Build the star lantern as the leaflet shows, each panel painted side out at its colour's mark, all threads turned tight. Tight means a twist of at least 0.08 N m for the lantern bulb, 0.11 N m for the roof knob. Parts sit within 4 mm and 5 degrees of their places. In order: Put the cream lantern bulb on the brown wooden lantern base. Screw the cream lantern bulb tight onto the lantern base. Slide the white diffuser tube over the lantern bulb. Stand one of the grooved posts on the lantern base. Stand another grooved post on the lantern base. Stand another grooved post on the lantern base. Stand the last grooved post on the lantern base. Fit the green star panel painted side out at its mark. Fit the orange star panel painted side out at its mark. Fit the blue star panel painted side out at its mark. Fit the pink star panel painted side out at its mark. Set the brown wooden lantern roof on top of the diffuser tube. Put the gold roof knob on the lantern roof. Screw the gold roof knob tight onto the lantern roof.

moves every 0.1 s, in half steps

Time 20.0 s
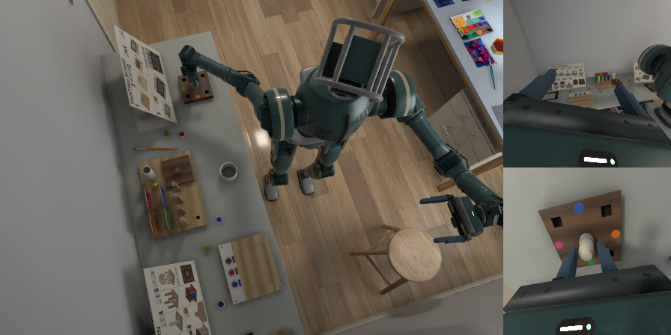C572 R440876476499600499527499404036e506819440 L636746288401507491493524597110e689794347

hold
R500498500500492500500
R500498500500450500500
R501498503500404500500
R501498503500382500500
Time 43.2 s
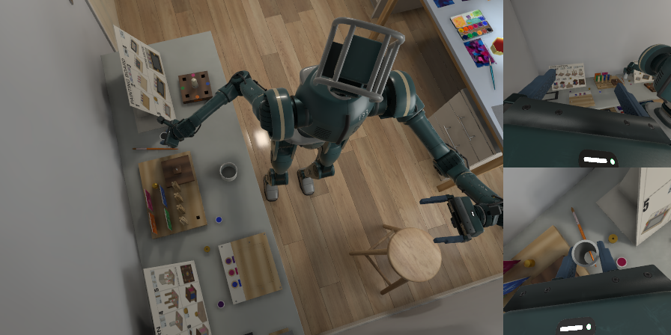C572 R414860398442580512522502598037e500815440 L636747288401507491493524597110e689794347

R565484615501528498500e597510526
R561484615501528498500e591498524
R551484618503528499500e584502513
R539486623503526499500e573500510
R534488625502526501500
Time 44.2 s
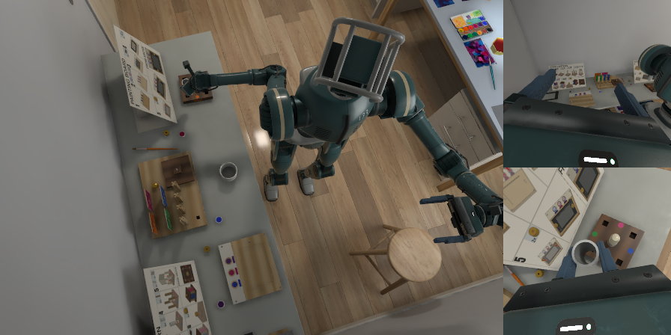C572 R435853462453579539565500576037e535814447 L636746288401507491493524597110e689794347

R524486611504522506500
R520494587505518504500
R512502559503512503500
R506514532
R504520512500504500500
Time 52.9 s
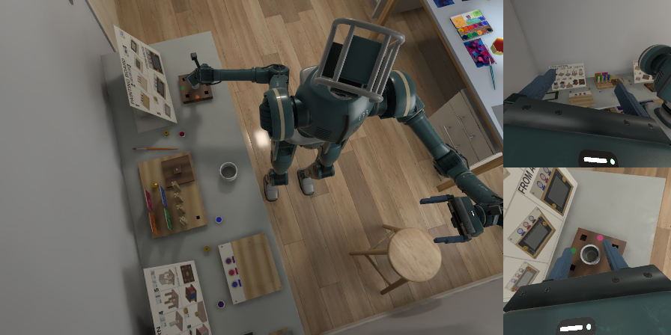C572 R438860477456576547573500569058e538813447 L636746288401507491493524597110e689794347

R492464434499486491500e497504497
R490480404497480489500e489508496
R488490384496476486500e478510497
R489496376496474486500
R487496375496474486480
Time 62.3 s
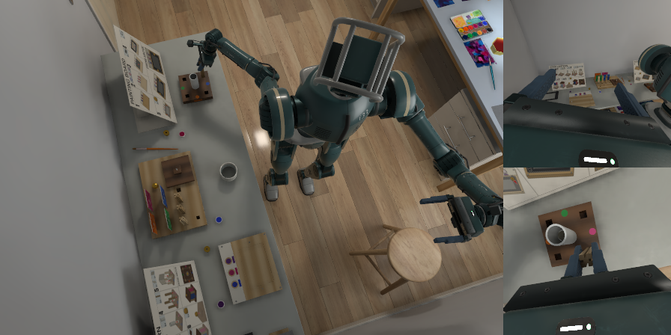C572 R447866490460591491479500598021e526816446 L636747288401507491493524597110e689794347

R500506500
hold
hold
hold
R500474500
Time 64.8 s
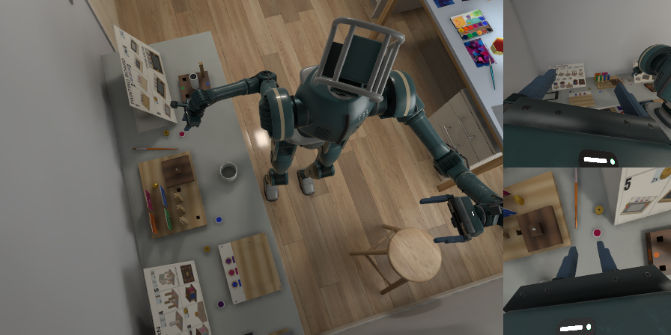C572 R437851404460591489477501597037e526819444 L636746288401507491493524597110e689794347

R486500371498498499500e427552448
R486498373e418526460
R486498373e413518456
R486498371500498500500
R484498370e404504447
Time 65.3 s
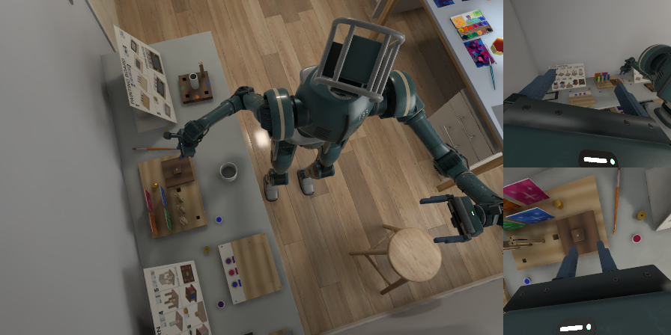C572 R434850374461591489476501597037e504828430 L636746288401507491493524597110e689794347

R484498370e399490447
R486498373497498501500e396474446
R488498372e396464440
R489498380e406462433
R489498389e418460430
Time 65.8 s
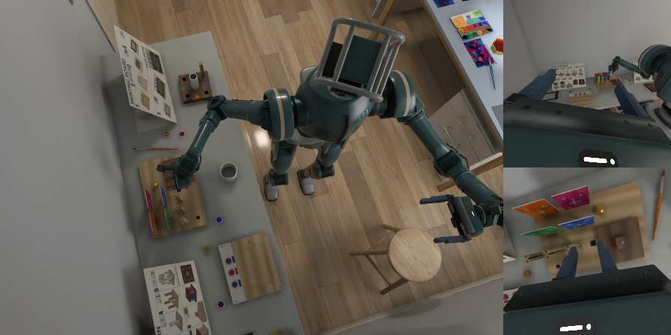C572 R430850338460591488475501597037e477821415 L636746288401507491493524597110e689794347

R491506419498498499500e448474447
R496518454
R499518483
R499508496
hold
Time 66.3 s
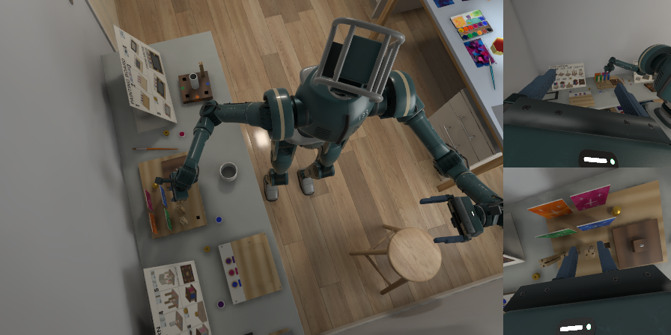C572 R429852329461591488474502597037e470818407 L636746288401507491493524597110e689794347

hold
R502520501
R502538501503500499500
R502550501
R501550498
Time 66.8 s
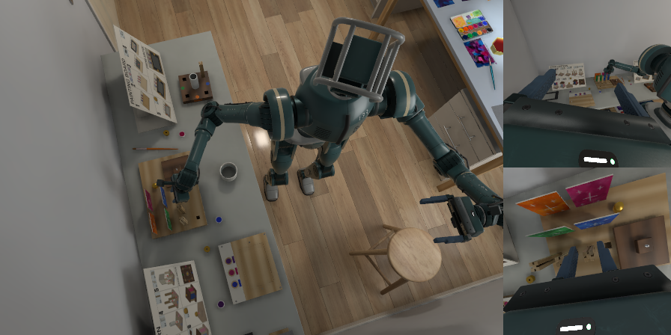C572 R429860329461591489474501597037e471820407 L636747288401507491493524597110e689794347

R500548500
R500538500
R502522501
hold
hold
R500500500500500500464
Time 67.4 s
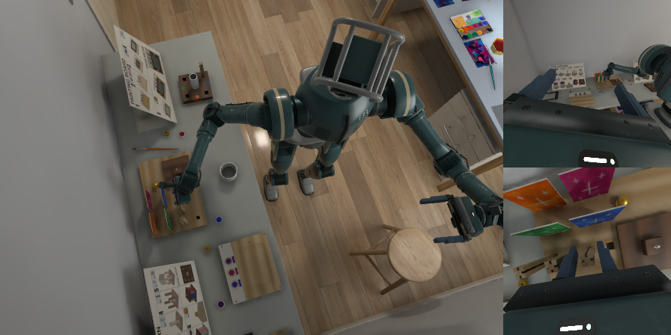C572 R429867329461591488474501597037e473822407 L636746288401507491493524597110e689794347

hold
hold
hold
hold
hold
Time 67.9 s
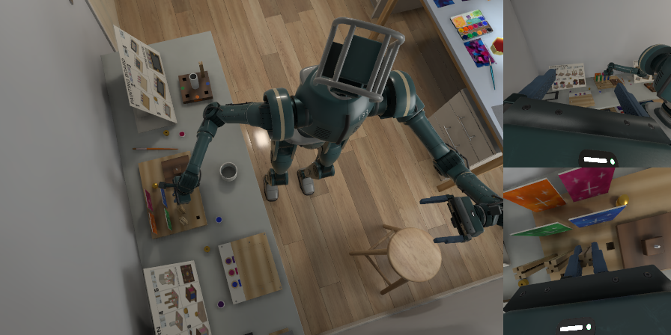C572 R429867329461591488474501597018e473822407 L636747288401507491493524597110e689794347

hold
hold
R499476502
R498452506
R499442527
R499450554
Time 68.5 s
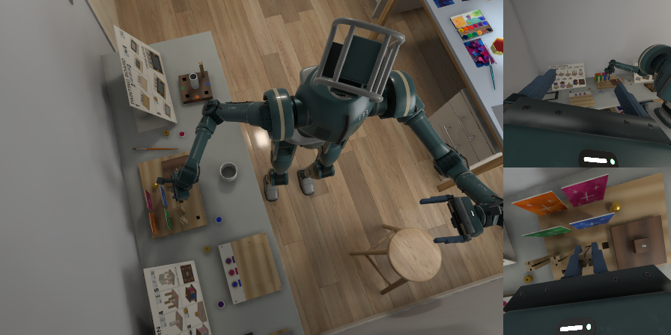C572 R429857332461591488474501597018e472820409 L636747288401507491493524597110e689794347

R496462587
R495472610
R495484621500502500500
R495492623
R493496622e581504567
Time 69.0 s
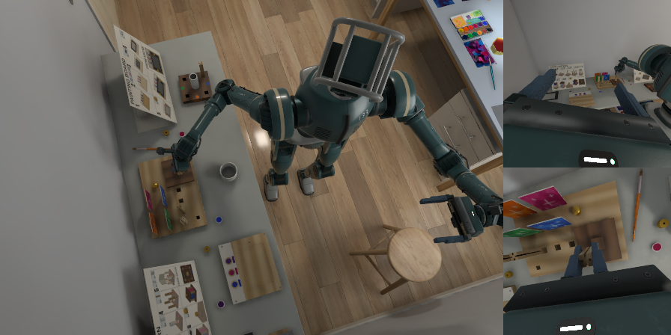C572 R428852362461591488475502597018e485816430 L636746288401507491493524597110e689794347

R493498622502502501500e592520548
R497500623e591520537
R497500621e584518526
R497500623e576508525
R495500623500502500500e566508516
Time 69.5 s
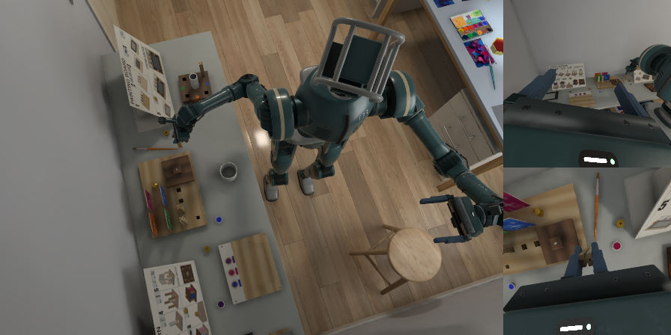C572 R427852394461591489476501597018e508820440 L636747288401507491493524597110e689794347

R494498625e556498516
R495498623e545500511
R495498623502502501500e535498508
R495500621e528492511
R495498621e517494506
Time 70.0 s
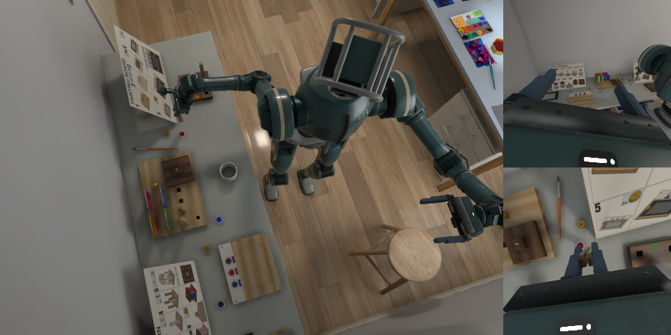C572 R426852422460591489477501597018e519819443 L636746288401507491493524597110e689794347

R497498623e509494505
R495500623500502500500e503486511
R495498623e494478517
R495496623502502501500e483486507
R495498623e475484506
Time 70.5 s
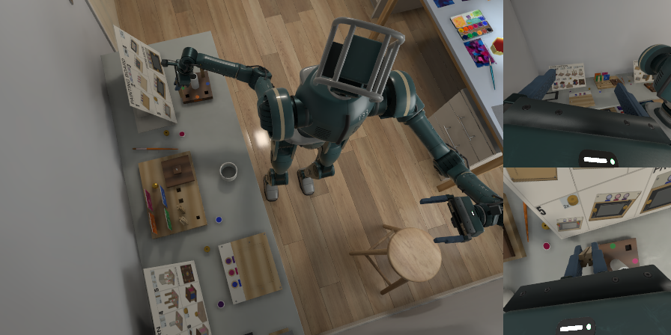C572 R424852458460591490478501598018e519816446 L636746288401507491493524597110e689794347

R495500621e470472513
R495498616502502501500e466462518
R496502600e466464514
R496510575e466472508
R497520546e477488501
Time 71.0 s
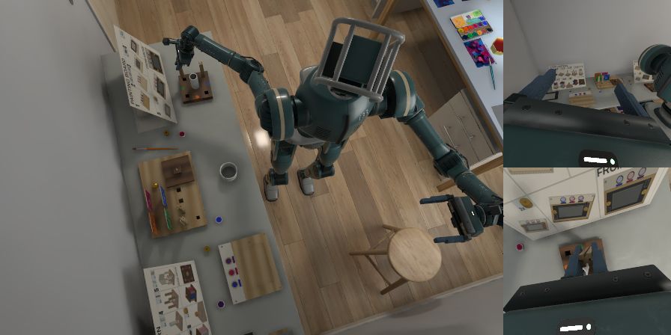C572 R423853483460591490479501598018e510808449 L636746288401507491493524597110e689794347

R499528523
R499530508500502500500
R499528502
R500520500
hold
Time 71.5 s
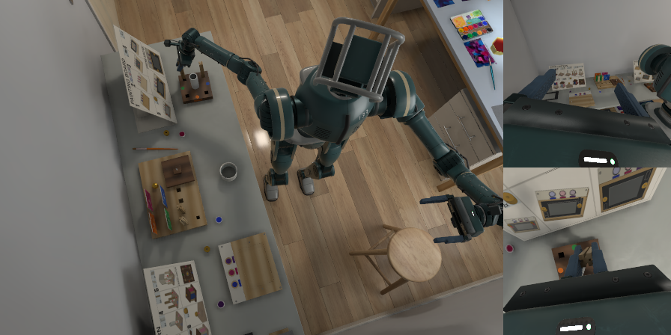C572 R423860485460591491480501598018e507808448 L636746288401507491493524597110e689794347

hold
hold
R500508500
R501516498503498499500
R499522497
R500522500500500500500
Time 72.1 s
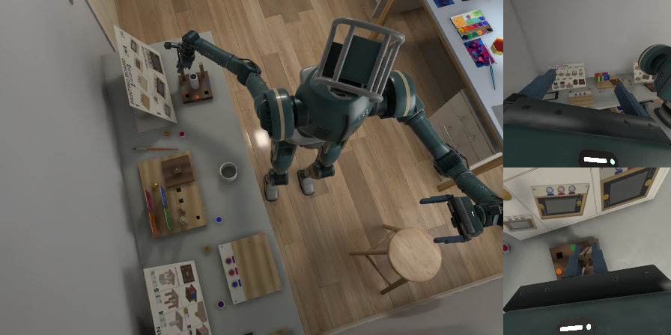C572 R423863485460591492479500598018e507809447 L636747288401507491493524597110e689794347

R500514500
R500506500
hold
hold
R500510500
R500518500500500500519
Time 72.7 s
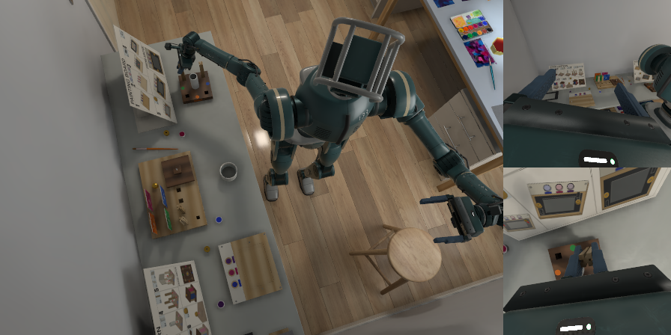C572 R423865485460591491479500598018e507810447 L636747288401507491493524597110e689794347

R500516500
hold
hold
hold
hold
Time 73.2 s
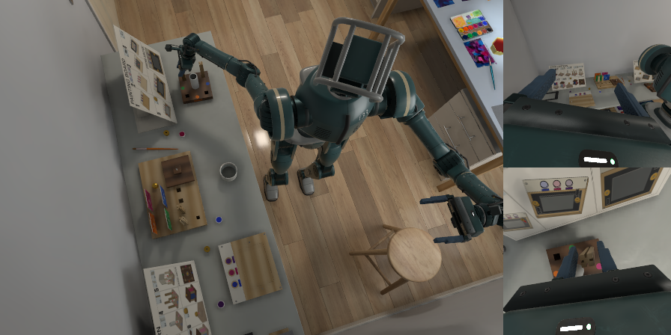C572 R423867485460591491479500598037e506810446 L636747288401507491493524597110e689794347

R500476500
R501450498
R500434494e513488511
R502438482e516494508
R503456448e529512501
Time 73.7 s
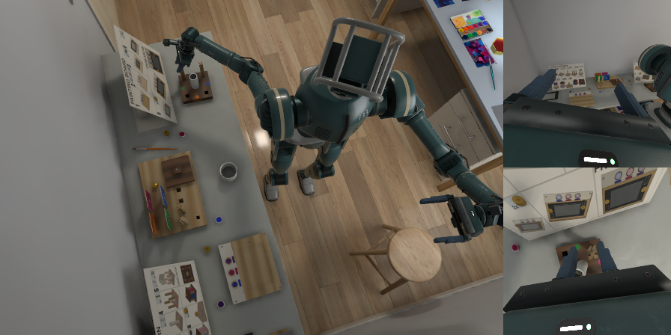C572 R424854482460591491479500598037e509808448 L636746288401507491493524597110e689794347

R504476413e540528494
R506492388500498500500e541540484
R506498380e536538480
R506500374e528538478
R506500374498498499500e518534479
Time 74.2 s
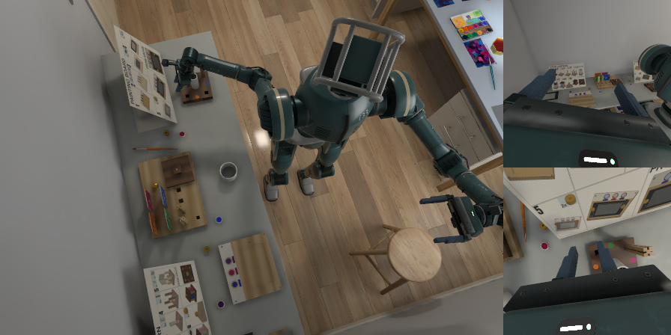C572 R425852456460591492478500598037e519817445 L636747288401507491493524597110e689794347

R506500374e510532476
R506500374e502530475
R506500374e496530473
R506500374498498499500e489530471
R506500375e481528468
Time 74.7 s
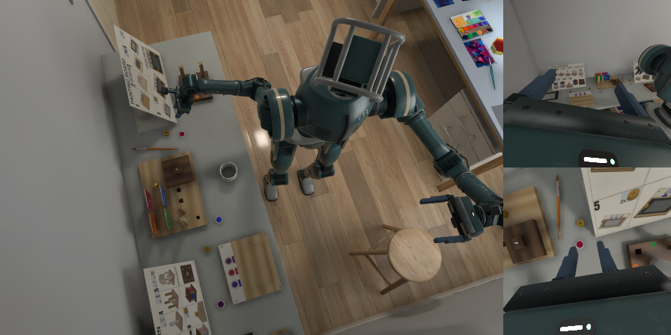C572 R427851423460591490477500597037e519825438 L636746288401507491493524597110e689794347

R507500378e475528466
R506498375500498500500e468528464
R506498375e463526460
R506498374e454510472
R506498375498498499500e446498480
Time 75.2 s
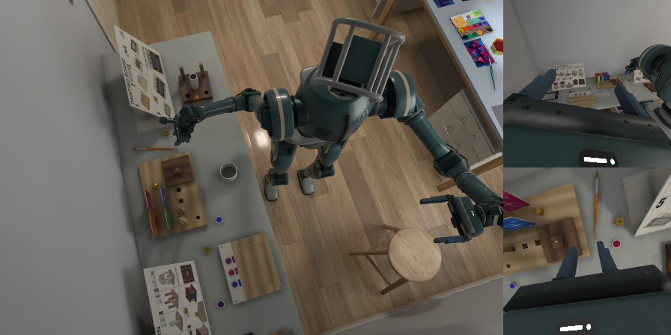C572 R428851390461591490476500597037e510831429 L636746288401507491493524597110e689794347

R508498376e435488487
R508498376e422478487
R508498376500498500500e411470481
R506500375e411474462
R506500375498498499500e410472449
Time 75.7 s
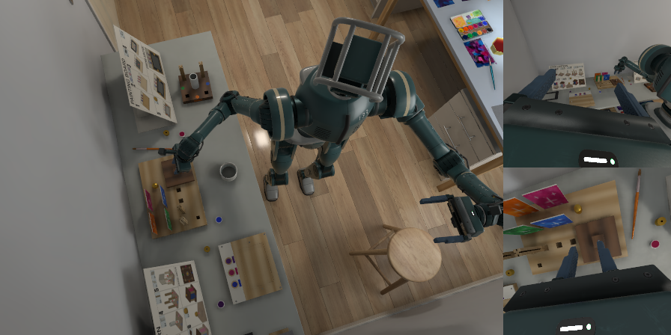C572 R430850354461591489475500597037e490826423 L636746288401507491493524597110e689794347

R506498374e405462443
R508498374e409458432
R507498378e419460420
R506498386498498499500e438472414
R506500401e449472424
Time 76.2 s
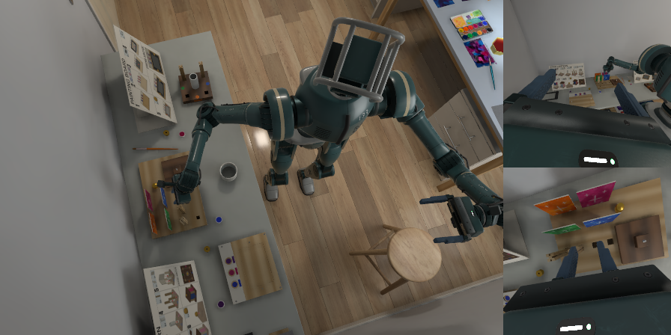C572 R432850323461591489474501597037e468816404 L636747288401507491493524597110e689794347

R505508434e463470452
R503518467e482480479
R501516490
hold
hold
R500500500
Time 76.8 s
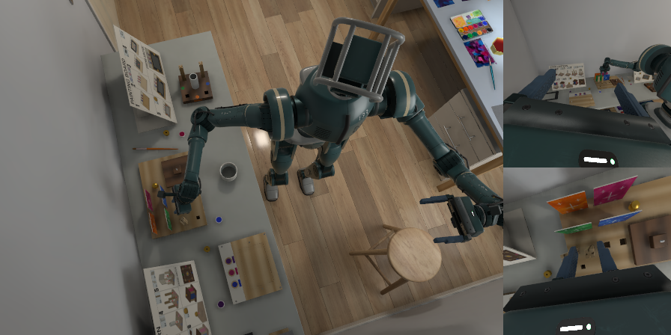C572 R433852316461591488474501597037e463812397 L636747288401507491493524597110e689794347

R500504500
R500520500
R500536500
R500548500
R501550498
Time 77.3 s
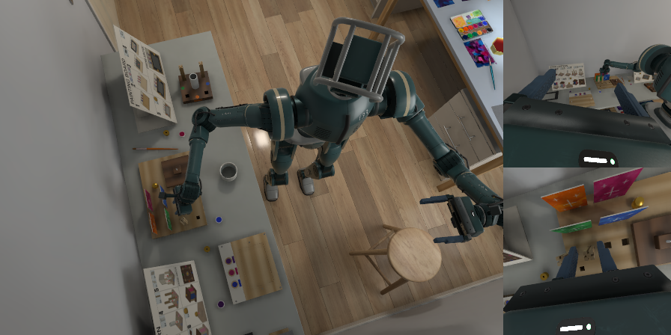C572 R433859316461591488474501597037e464814398 L636747288401507491493524597110e689794347

R501544498499498502500
R500536500
R500522500
hold
hold
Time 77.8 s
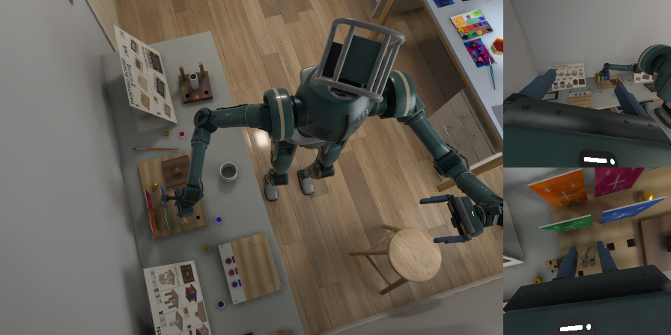C572 R433866316461591488473501596037e465816398 L636746288401507491493524597110e689794347

R502500501500500500464
hold
hold
hold
hold
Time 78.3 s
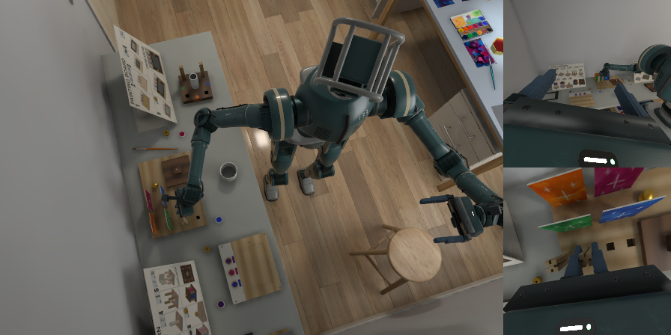C572 R433867316461591488473501596018e465816398 L636746288401507491493524597110e689794347

hold
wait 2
R500474500
R500450506499502497500
R502442532499510496500
R506450563500520494500
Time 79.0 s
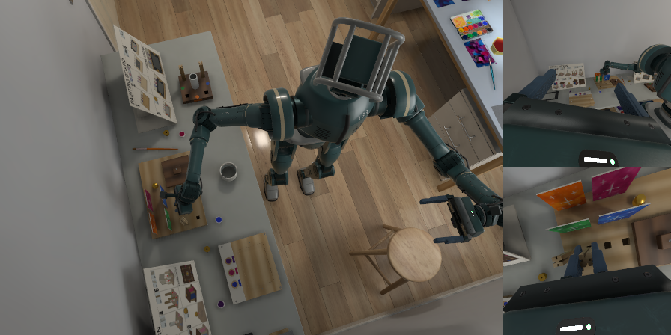C572 R433859319462592488476502597018e465814400 L636747288401507491493524597110e689794347

R513462595498528493500
R516474617499534491500
R518486630501540492500
R517494632501540492500
R517500632501540492500
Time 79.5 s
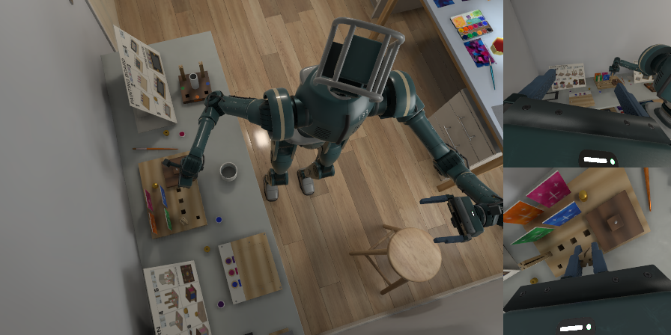C572 R437852348466594498506505600018e477817420 L636747288401507491493524597110e689794347

R518502635503542492500
R519500633503542492500
R519500633502540494500
R518498630503540497500
R518498630505540497500
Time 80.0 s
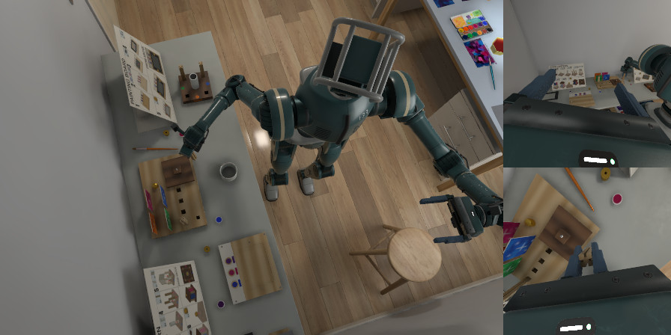C572 R442852382473596509541503591018e497817438 L636746288401507491493524597110e689794347

R518498630505540497500
R519498631504540499500
R519498631504542499500
R518498630504540499500
R518498630506540502500
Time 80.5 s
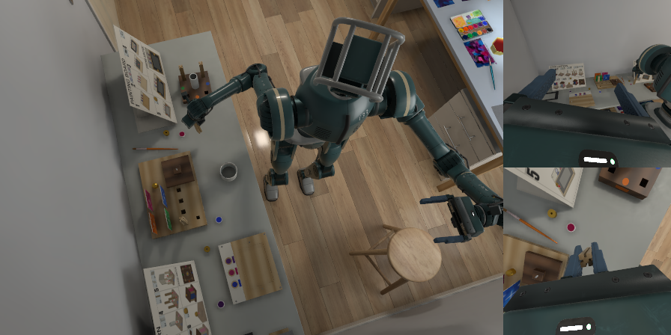C572 R447852416481596521571499570018e518812448 L636747288401507491493524597110e689794347

R518498630508540503500
R518498630507540504500e554500503
R518498628507540504500e546510494
R521498627509538505500e539502498
R519496627509536505500e528508492
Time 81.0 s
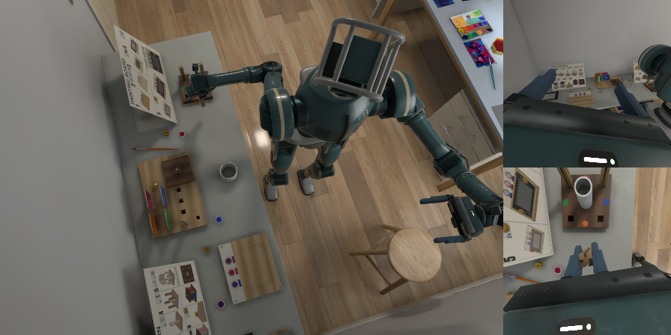C572 R451852450487594533592498540018e531810450 L636746288401507491493524597110e689794347

R514502608509532505500e516514491
R512510584507526504500e511510493
R506518551505516504500
R504526525503508503500
R501532509
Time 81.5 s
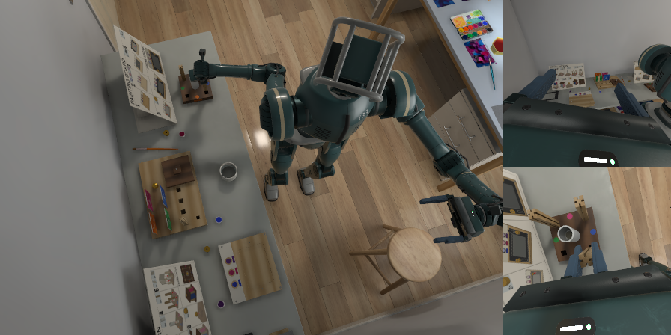C572 R454854469491592539598500522018e534812448 L636747288401507491493524597110e689794347

R499532502
R498520499
hold
hold
hold
R502508501
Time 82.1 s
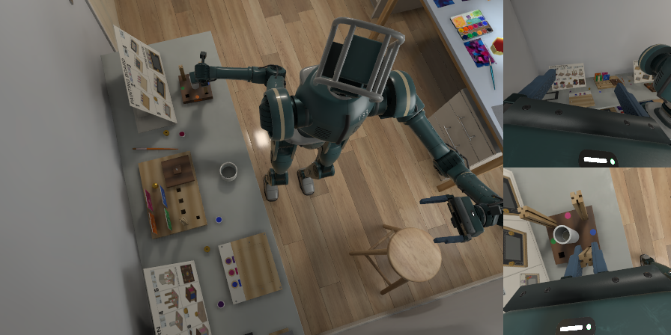C572 R454860470491591540598500521018e534814447 L636746288401507491493524597110e689794347

R504518501498500499500e503496503
R504526501
R499522502
R500516500
hold
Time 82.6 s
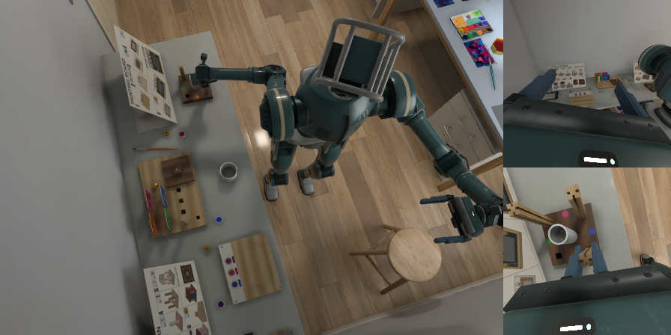C572 R454863470491592539598500521018e534814447 L636747288401507491493524597110e689794347

hold
hold
R500504500
R500498500
R500492500
R499488502
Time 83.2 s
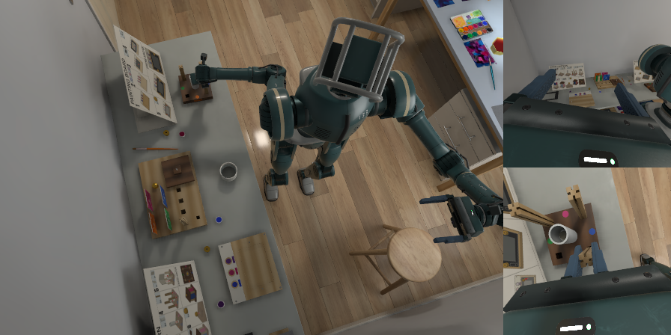C572 R454863470491592539598500521018e535814447 L636746288401507491493524597110e689794347

R499490502
hold
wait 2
R501504498
R498510499501500503500
R498516499
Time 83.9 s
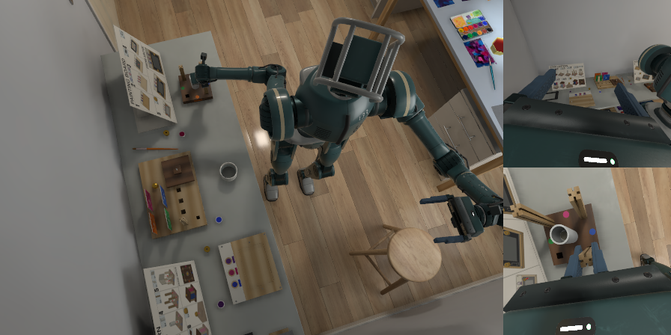C572 R454863470491592539598501521018e535814447 L636746288401507491493524597110e689794347

R500514500
R500508500
R500504500
hold
hold
R500510500
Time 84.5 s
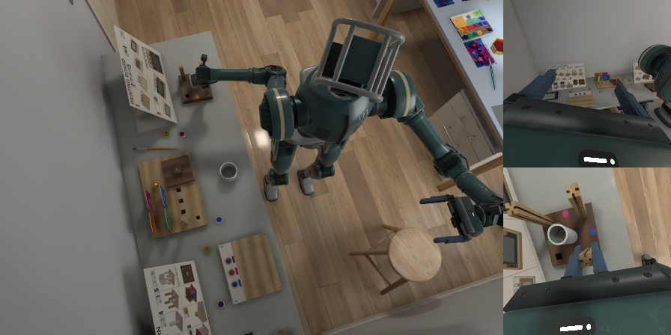C572 R454865470490591539598501521018e535814447 L636747288401507491493524597110e689794347

R500520500500500500519e499496502
hold
R500504500
R500500500
hold
